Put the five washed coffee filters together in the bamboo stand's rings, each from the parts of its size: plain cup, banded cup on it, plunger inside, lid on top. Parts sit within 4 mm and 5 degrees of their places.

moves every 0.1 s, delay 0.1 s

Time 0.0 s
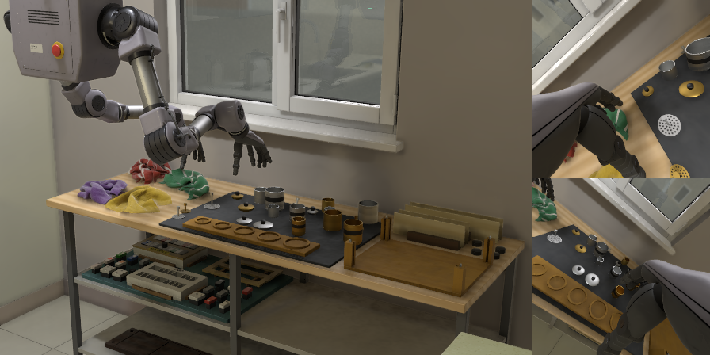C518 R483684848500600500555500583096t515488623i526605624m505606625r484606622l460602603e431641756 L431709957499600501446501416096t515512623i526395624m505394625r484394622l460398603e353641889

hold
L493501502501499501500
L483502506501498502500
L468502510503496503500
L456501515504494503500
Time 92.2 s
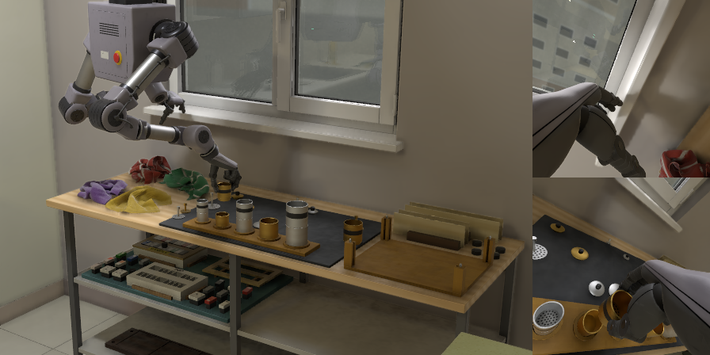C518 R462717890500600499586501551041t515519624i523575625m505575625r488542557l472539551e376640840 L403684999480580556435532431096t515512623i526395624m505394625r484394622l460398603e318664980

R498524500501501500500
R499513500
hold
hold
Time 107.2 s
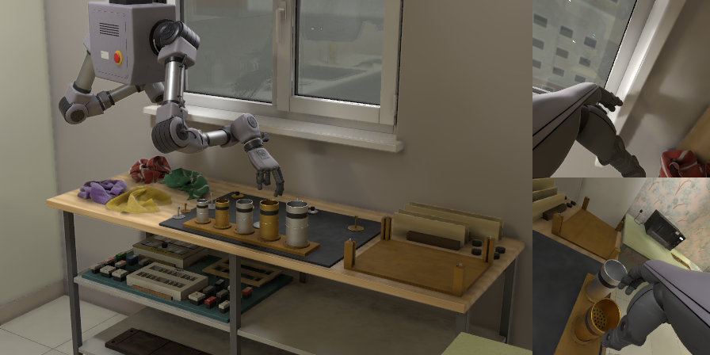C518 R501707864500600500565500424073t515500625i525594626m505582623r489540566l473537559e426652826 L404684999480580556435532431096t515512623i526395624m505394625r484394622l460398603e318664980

Rt500490498i501509499m500469455
Rm500487469
Rt500497499
Rm500499496
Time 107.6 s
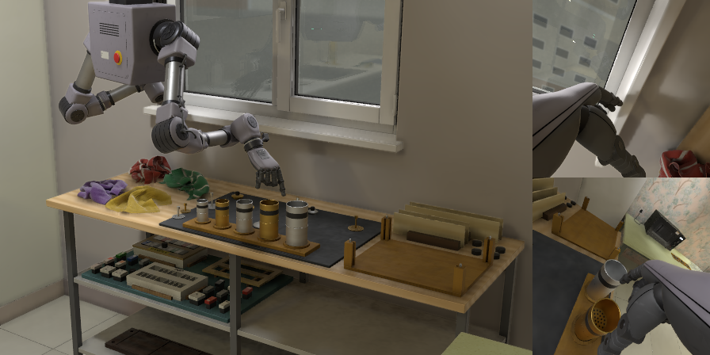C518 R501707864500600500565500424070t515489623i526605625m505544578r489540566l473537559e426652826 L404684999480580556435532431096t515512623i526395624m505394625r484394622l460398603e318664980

hold
R502501505500499501500t501509501i500497501m500500499
R505504515500496501500t500512501i499493501
R508507526500492501500t500513501i499490501
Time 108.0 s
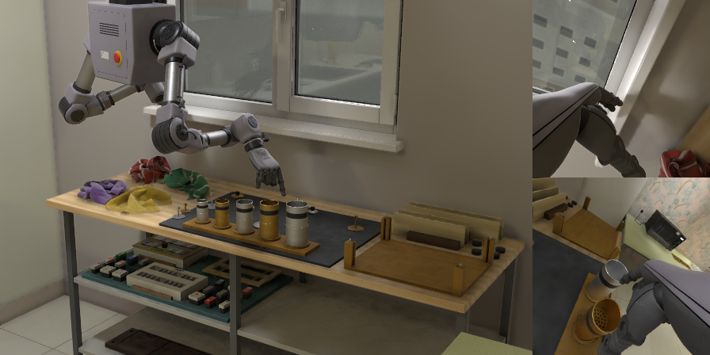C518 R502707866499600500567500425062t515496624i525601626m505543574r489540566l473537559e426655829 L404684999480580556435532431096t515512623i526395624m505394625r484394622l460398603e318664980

R509509533500486502500t500511500i499490500
R510509535500482503500t500511500i499491499
R511509536500481503500t500511500i499491500
R511510537500481503500t500511500i499490500
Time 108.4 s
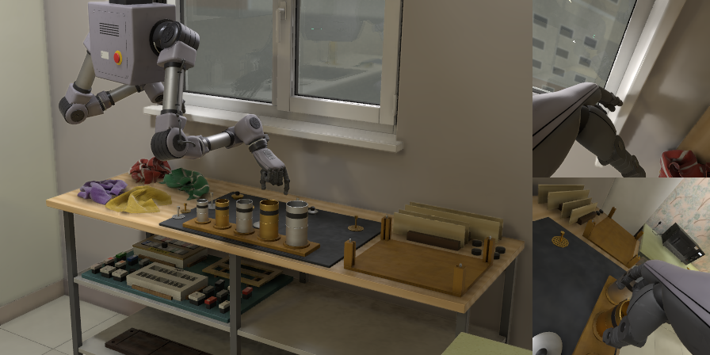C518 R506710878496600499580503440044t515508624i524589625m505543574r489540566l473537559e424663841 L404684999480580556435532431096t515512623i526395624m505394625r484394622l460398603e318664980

R510510537500481503500t500512500i499489500
R510510536500481503500t500510500i499489500
R511510536500481503500t500507500i499489500
R511510537501481503500t500506500i499489500
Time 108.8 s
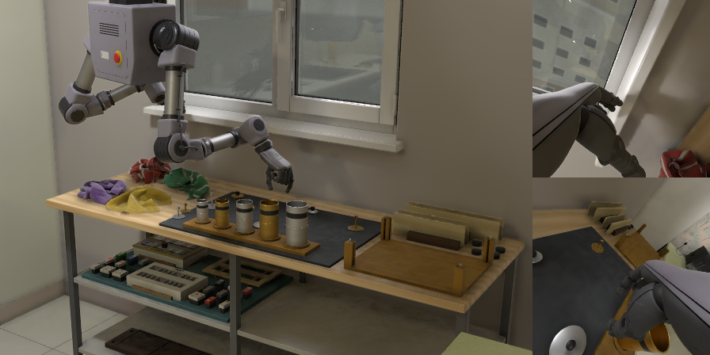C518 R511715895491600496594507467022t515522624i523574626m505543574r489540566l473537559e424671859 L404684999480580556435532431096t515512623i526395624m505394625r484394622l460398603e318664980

R510509536501481503500t500499500i500496500
R510509536500481503500t500508498i499490497m500500498r500500498l500500499
R510510536500481503500t500501500i500498500m500500501r500499500l500500501
R510510537500481503500t500499500m500500501l500500501
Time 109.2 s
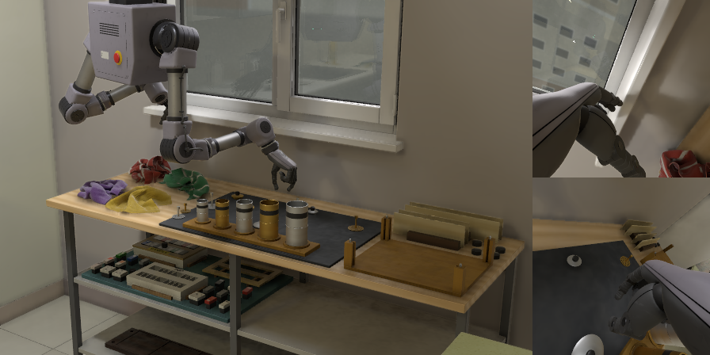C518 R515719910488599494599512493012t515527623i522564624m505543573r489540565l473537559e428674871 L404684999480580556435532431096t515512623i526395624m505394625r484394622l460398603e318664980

R511510536500481503500t501506499i500494499m500500499r500500499l500500499
R511510537501481503500t500499500i500501500m500501500r500500501l500501500
R510509536501482503500t500502500i500498500m500501500r500500501
R510509537500482504500t499498501i500504501m500500501l500500501
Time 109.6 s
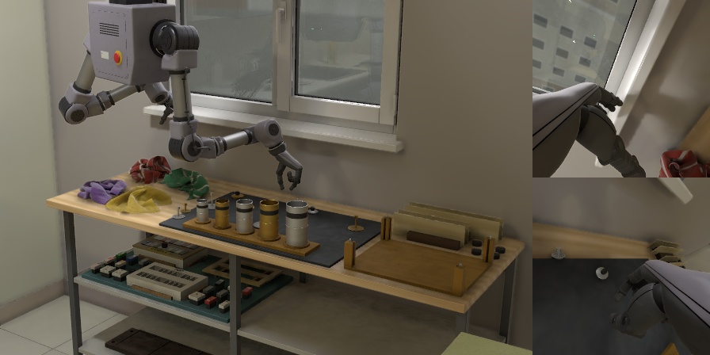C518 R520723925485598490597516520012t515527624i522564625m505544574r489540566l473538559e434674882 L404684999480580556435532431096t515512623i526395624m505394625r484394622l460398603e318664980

R510509536500481503500
R511510537500481503500
R510510536500481503500
R510509536501481503500
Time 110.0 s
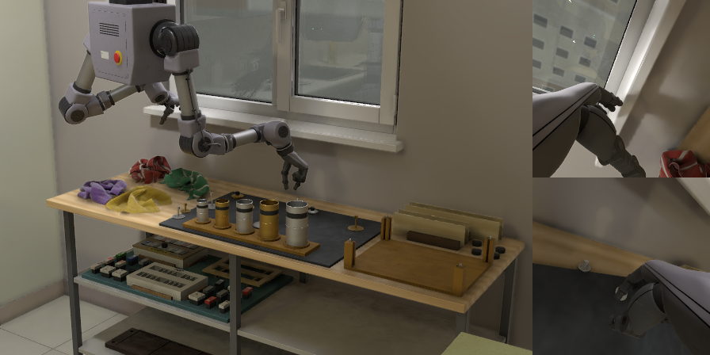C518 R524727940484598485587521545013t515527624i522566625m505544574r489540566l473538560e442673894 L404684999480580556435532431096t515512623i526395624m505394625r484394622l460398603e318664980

R510509537501481503500
R510510537500482503500
R510510536500482503500
R510511535500481503500
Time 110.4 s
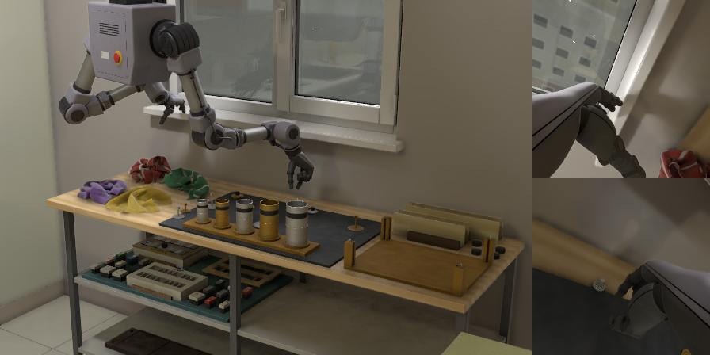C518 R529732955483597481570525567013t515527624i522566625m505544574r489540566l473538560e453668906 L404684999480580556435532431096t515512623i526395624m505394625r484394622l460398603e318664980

R510512535500481503500
R509514532501483503500
R507515525501486503500
R503513514500490502500
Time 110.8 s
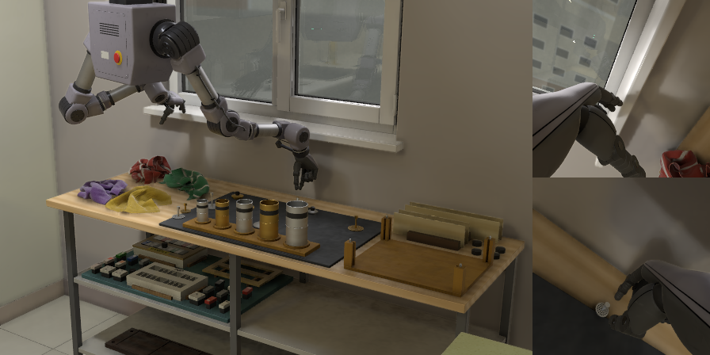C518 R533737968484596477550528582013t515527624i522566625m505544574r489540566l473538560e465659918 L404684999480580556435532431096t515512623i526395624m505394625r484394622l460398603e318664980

hold
hold
hold
hold
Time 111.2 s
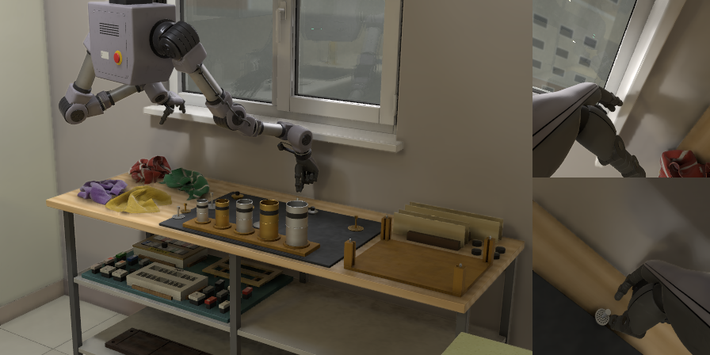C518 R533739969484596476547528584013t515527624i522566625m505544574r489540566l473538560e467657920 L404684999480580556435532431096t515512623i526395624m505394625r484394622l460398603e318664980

R499509498501500500500
R498517496
R497520495
R498516496
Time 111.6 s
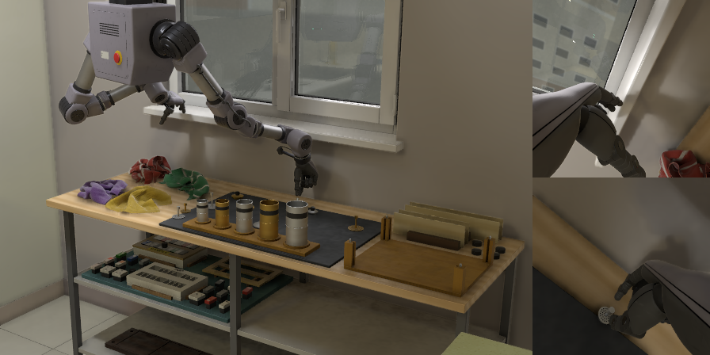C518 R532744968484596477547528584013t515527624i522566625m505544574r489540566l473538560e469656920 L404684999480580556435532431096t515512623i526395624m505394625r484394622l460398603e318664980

R499510497
hold
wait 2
Rt500504500i500497500
Rt500505500i499496500
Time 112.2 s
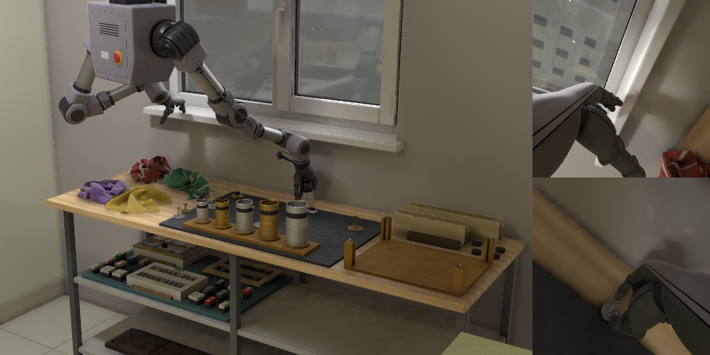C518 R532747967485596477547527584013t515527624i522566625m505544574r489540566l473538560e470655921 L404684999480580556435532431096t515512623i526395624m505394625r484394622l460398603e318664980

Rt500505500i499496500
Rt500504500i499495500
Rt500504500i499495500
Rt500504500i499495500
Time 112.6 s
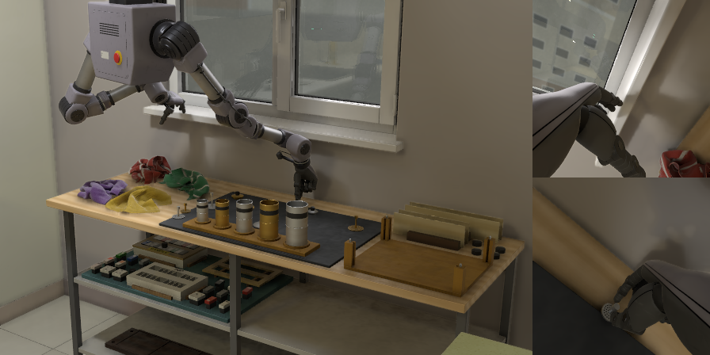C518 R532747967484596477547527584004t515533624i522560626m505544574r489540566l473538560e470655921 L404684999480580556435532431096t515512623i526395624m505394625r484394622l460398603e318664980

Rt500504500i499495500
Rt500501500i500499500
Rt501504499i500495498m500500499r500500499l500500499
Rt501508497i499491496m500500497r500500497l500500497
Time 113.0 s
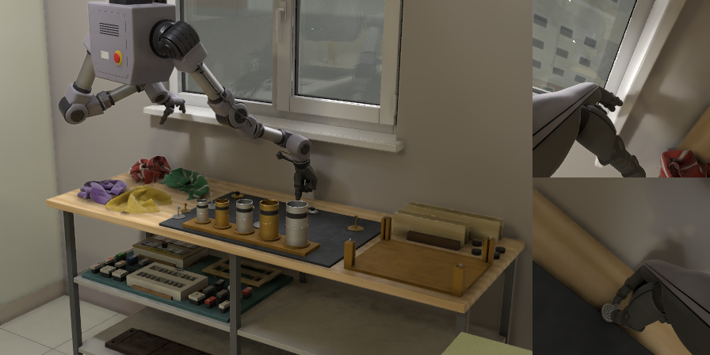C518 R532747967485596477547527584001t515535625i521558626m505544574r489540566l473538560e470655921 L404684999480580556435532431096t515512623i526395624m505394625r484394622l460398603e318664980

Rt501511496i499489495
Ri499490496m500500497r500500497l500500497
R500498500t502511496i499490496m500500497r500500497l500500498
R500495501t503507498i499493498m500500497r500500497l500500498
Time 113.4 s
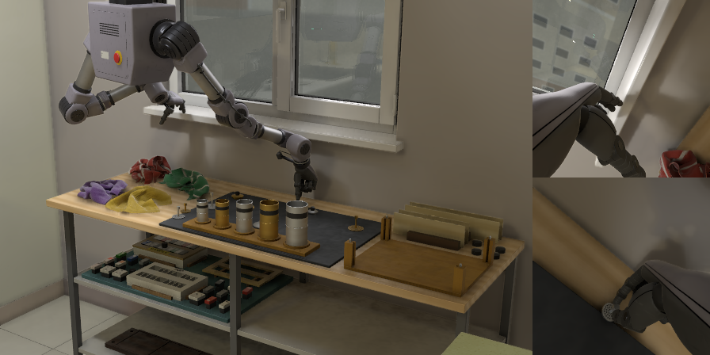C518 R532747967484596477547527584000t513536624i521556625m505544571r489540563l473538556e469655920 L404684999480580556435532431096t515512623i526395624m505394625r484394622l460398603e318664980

R499489499t503504499i500496499m500500497r500500497l500500498
R496482497501498499500m500500497r500501498l500501498
R490479492502495499500
R482479487502493500500t502506499i500494498r500502499l500501499
